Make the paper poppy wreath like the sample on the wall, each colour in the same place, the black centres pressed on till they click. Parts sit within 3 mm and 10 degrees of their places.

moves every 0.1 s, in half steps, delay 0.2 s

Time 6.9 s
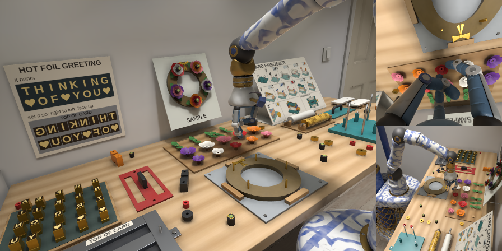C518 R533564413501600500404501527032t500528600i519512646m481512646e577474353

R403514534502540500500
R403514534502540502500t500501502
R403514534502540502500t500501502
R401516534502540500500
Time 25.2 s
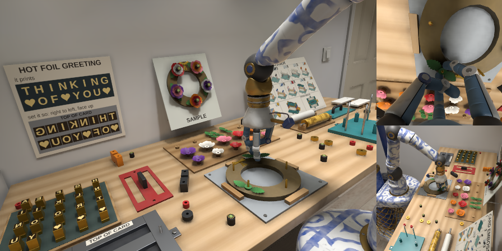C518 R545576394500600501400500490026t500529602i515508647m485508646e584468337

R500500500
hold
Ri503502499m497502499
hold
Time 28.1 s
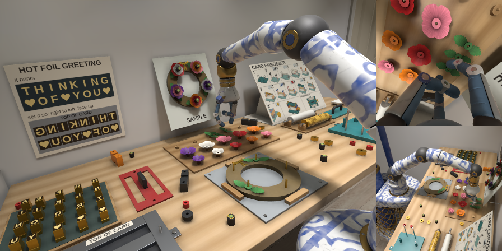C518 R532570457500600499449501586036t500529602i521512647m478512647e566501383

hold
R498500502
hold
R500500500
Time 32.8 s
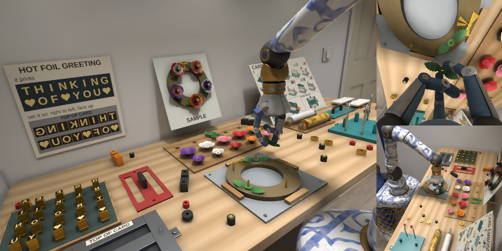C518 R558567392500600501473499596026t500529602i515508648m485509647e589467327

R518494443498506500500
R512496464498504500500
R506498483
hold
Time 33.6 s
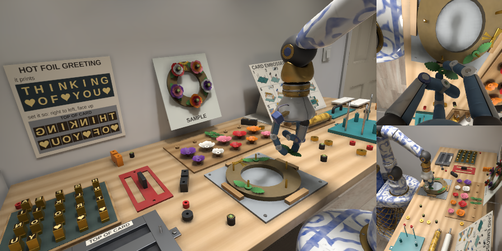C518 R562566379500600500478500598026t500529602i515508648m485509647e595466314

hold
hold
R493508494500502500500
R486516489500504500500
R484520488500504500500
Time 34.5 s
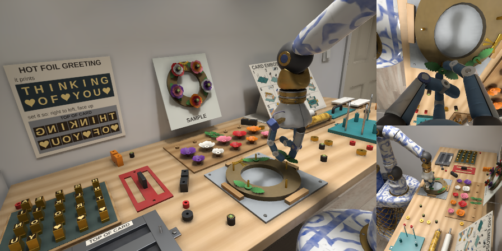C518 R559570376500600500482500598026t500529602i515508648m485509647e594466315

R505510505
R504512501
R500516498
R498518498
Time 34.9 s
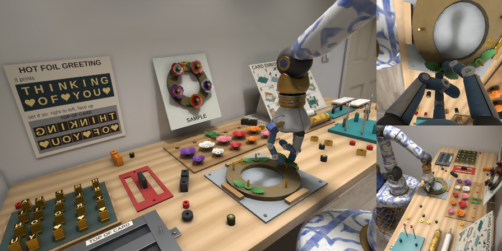C518 R560572377500600500482500598026t500529602i515508648m485509647e594466317

R500516500
R500510500
hold
hold
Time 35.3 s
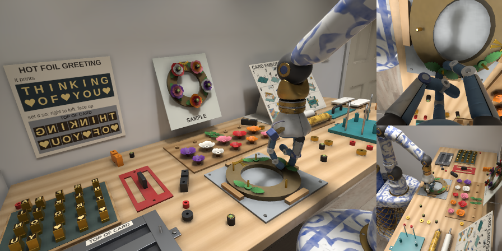C518 R560576377500600500482500598026t500529602i515508648m485509647e593466319

hold
Ri503502499m497502499
hold
hold
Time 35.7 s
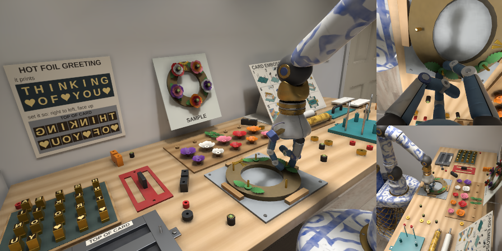C518 R560576377500600500482500598027t500529602i515509648m484509647e593466319

Ri505503500m496503500
Rm497502501
Ri503502500m497501500
hold
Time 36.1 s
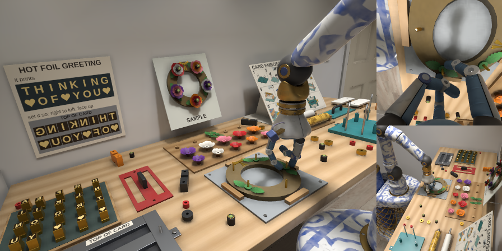C518 R560576377500600500482500598034t500529602i520511647m480512647e593466319

hold
hold
hold
R500480500
R500460502500498500500
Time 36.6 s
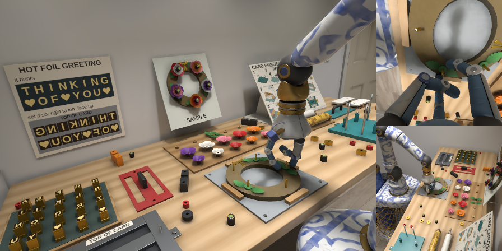C518 R560576377500600500482500598036t500529602i521512647m479512647e593466319

R494446511502480500500
R490444520506460501500
R486460528508444500500
R484484529510436500500
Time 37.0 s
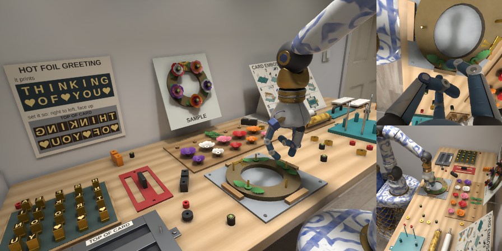C518 R559566379499600502467497594036t500529602i521512647m479512647e595466314

R481498533511432498500
R483500533511432498500
R483500533513432497500
R483500533513432497500
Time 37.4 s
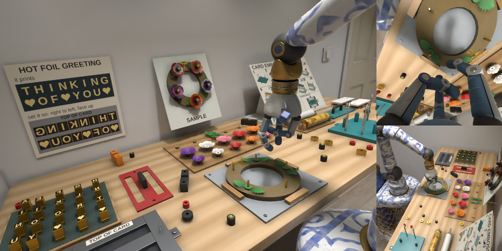C518 R554564387497599510422491562036t500529602i521512647m479512647e594466317

R483500531513432495500
R483500531514434493500
R483500531514434491500
R483500533514434491500
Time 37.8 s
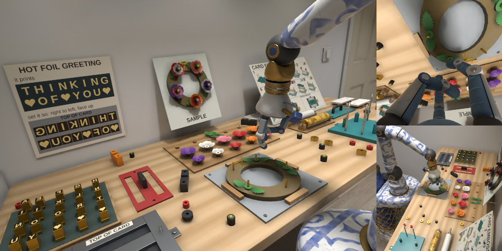C518 R551564393495598517403491522036t500529602i521512647m479512647e593466320

R483500533517432489500
R483500531517432487500
R483500531515434487500
R483500533515436485500
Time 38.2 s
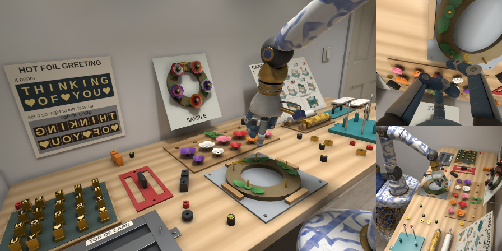C518 R547564400492596525404500472036t500529602i521512647m479512647e591466323

R483500533518436483500
R483500531518434483500
R483500531518434483500
R483500533518436481500
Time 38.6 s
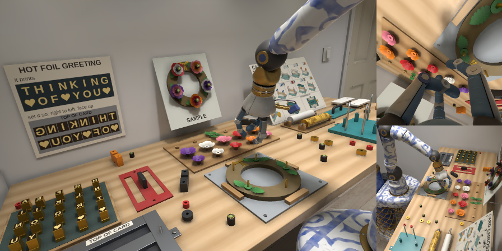C518 R543564408489594533434518427036t500529602i521512647m479512647e589467327

R483500533519438479500
R483500531519438477500
R481500533520438476500
R477500540520440476500
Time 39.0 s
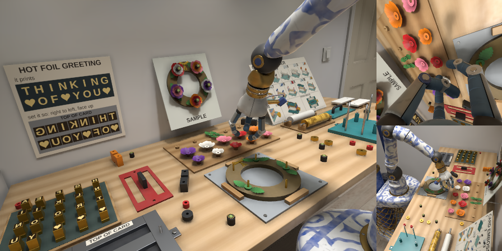C518 R539564414487591540472535411036t500529602i521512647m479512647e586467330

R467508558517446477500
R457514579516454481500
R450518592513466486500
R449518593508478491500
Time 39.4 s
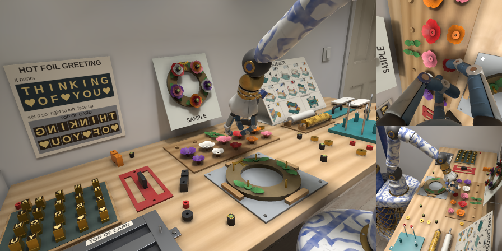C518 R531566429485587546519548415036t500529602i521512647m479512647e580470339

R451518586505488495500
R457516577
R467512558502498500500
R479508541
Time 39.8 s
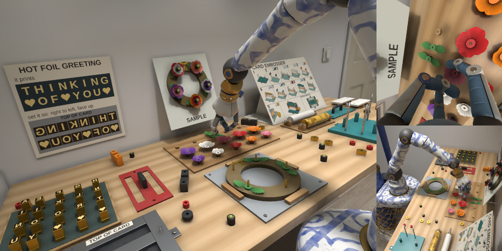C518 R520569447484587547528549418036t500529602i521512647m479512647e571477355

R490502520
hold
hold
hold
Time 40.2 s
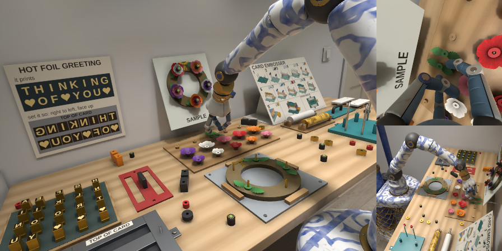C518 R518570451484587547528550418036t500529602i521512647m479512647e569480360

R491510506
R483518513
R480522516
R485518513502500500500
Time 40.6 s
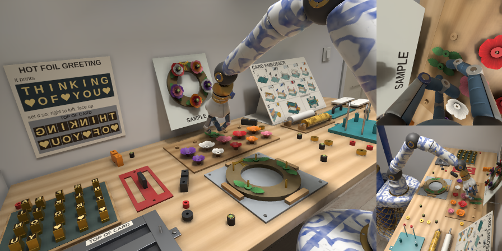C518 R516572452484587547528550418036t500529602i521512647m479512647e567482362

R490518508
R497516503
R502512500
R500506500
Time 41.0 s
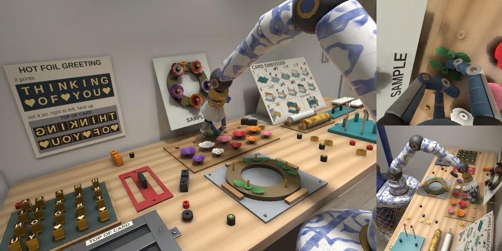C518 R514576454484586548528550418036t500529602i521512647m479512647e565484364

R500502500
hold
hold
hold
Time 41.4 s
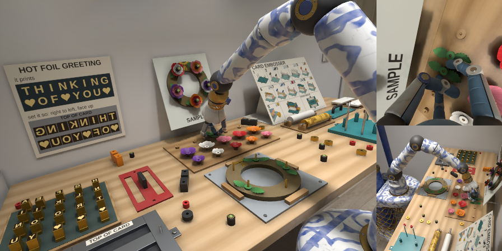C518 R514577454484586548528551418036t500529602i521512647m479512647e564485364

Ri497498501m503499501
R500500500
Ri496498500m503498500
Ri495497499m504497499
Rm504498499
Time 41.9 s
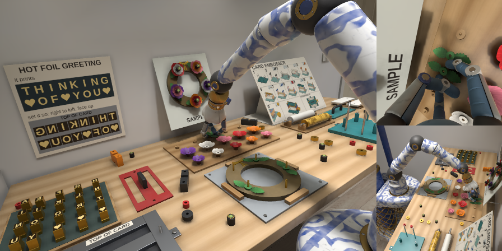C518 R514577454484586548528551418033t500529602i519511648m481511647e564485364

hold
Rm502499500
Rm502499500
Rm503499500
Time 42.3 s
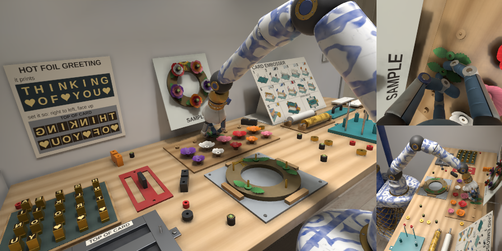C518 R514577454484586548528551418027t500529602i515508647m484509647e564485364

Ri498500499m504498499
Rm504498499
Ri497501498
R500496500i496501498m503500498
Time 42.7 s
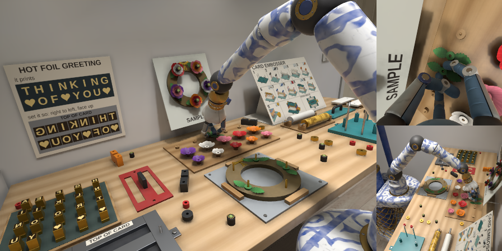C518 R514577454484586548528551418026t500529602i516508647m485508647e564485364

R500480500
R501464494500502500500i495500500m502502499
R512462464498506500500
R522468427496514499500
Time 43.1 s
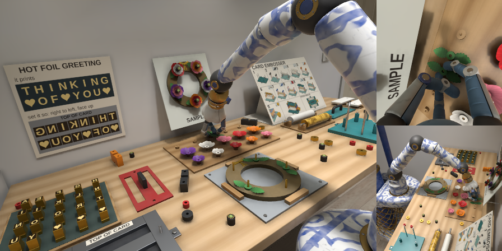C518 R514573454484586548527551418026t500529602i515509646m485509646e565483363

R519476404496526499500
R508486395494538499500
R501492392492544498500
R499492389495548497500
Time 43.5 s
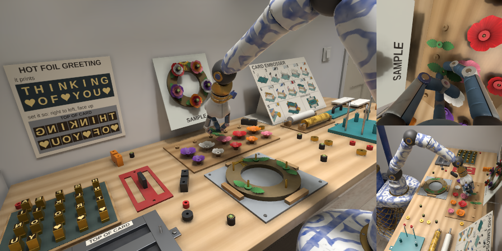C518 R518568435492588548512548413027t500529602i514509647m485510647e567475348

R499490389497548497500
R497490389498548498500
R499492391501548496500
R498494393503548497500
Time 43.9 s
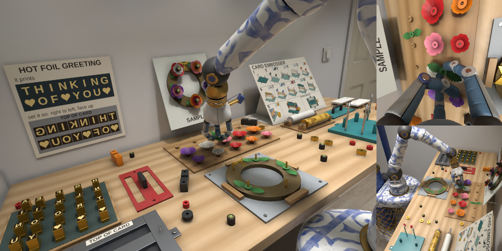C518 R518566414507589545486546412027t500529602i514509647m485510647e567472336

R497494399505544497500
R497494409505538497500
R498496432503530497500
R499496455503522497500
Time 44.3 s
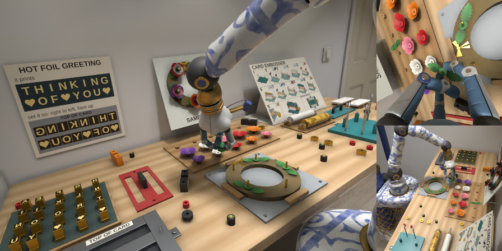C518 R519565392522587543459549423027t500529602i514509647m485510647e567471330

R499498477
hold
hold
hold
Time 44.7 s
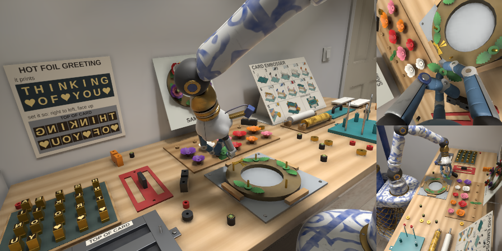C518 R519564384529586542450551430027t500529602i514509647m485510647e566471329

hold
hold
hold
R515510497500508500500
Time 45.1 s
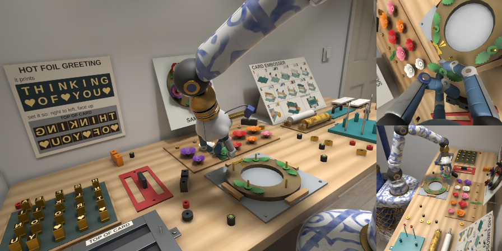C518 R519564384529586541450551429027t500529602i514509647m485510647e566471329

R528520494500514500500e499500494
R532522493500516500500
R528520492500514500500
R515516497500508500500
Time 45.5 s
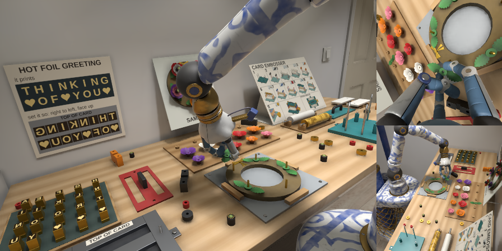C518 R524568383532586539445551434027t500529602i514509647m485510647e566471328

R504512501
R497508503
R497508503
R498512502
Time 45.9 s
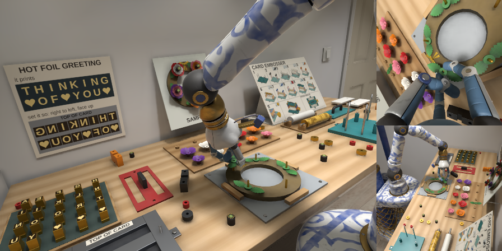C518 R525571382534586538443551436027t500529602i514509647m485510647e565472328

R500516500
R502516500
R502516500
hold
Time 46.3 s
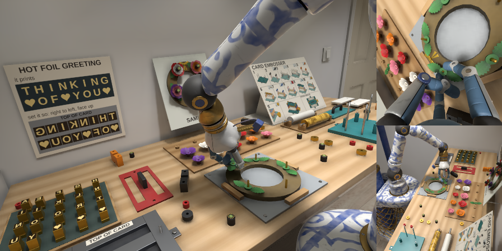C518 R525574383534586538443551436027t500529602i514509647m485510647e563472329

R500504500
R500500500
hold
Ri503502499m497502499
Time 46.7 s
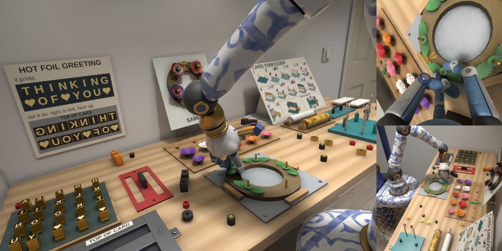C518 R525575383534586538443551436027t500529602i514509647m485510647e562473329

hold
Rm497502499
Ri505502500m495502500
Rm497501501
hold
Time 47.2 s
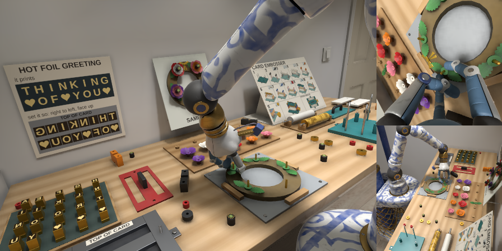C518 R525575383534586538443551436031t500529602i517511646m482512646e562473329

hold
hold
Rm499500500
hold
hold
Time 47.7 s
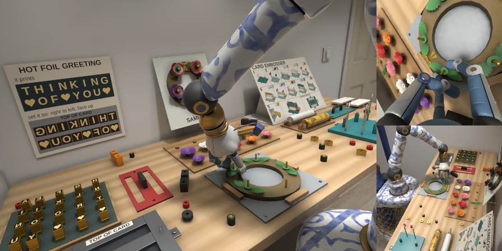C518 R525575383534586538443551436035t500529602i521512647m479512647e562473329

hold
R500482500
R498464502499504504500
R487462503497520516500
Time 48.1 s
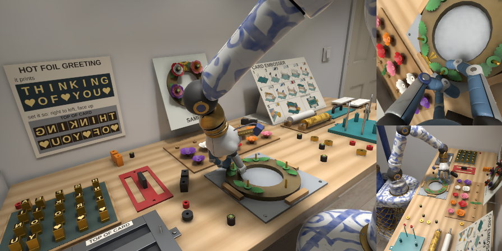C518 R525575383534586538443551436036t500529602i521512647m478512646e563472329

R474470509492536529500
R465484511488546536500
R463496510486550538500i501500500
R463502512484552535500
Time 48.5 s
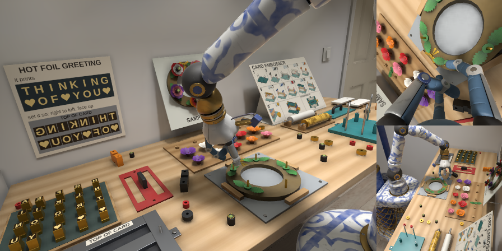C518 R521568384526592528425538446036t500529602i521512647m478512646e566471330

R461504520483552533500
R450504542484548529500
R439504565485540523500
R438504579486528516500
